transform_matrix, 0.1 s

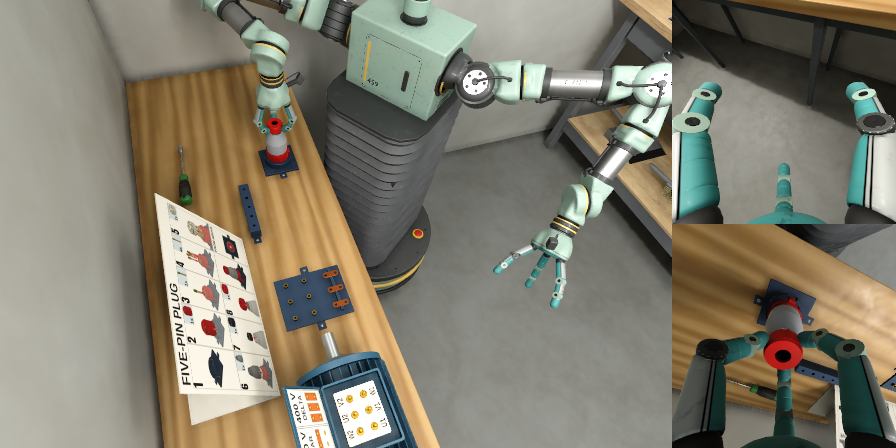R 334 -205 152, 0 -2 -100, 68 74 -1, 37, tips 0 -27 145, 23 12 145, -23 13 146. L 296 575 68, 76 3 -65, 24 -94 24, 142, tips 0 82 147, 71 -41 147, -71 -41 147. Base. Camera 965 411 992, -47 -28 -84, -59 80 6
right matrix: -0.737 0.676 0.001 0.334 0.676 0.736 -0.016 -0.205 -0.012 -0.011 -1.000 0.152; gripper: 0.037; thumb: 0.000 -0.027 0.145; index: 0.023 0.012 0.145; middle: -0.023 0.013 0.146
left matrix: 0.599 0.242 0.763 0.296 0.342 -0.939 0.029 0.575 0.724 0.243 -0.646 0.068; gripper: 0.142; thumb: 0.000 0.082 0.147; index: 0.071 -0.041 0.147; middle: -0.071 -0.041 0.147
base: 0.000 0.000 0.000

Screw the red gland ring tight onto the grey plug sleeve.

right matrix: -0.224 0.975 -0.005 0.334 0.975 0.224 -0.017 -0.206 -0.015 -0.009 -1.000 0.152; gripper: 0.022; thumb: 0.000 -0.006 0.135; index: -0.002 -0.003 0.131; middle: 0.003 -0.002 0.130
left matrix: 0.600 0.242 0.763 0.296 0.342 -0.939 0.029 0.575 0.724 0.243 -0.646 0.068
